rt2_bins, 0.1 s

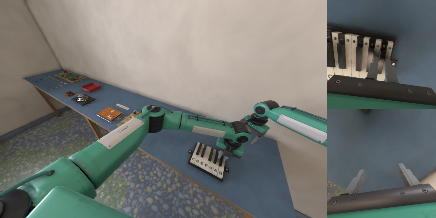R 675 -328 98, 0 0 -100, 76 65 1, 80. L 526 -196 54, 0 0 -100, -26 -97 0, 16. Base. Camera 140 22 623, 76 23 -61, 28 -96 0

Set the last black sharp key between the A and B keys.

0 128 128 128 128 128 128 70 128 128 141 128 128 128 217 128 128 128
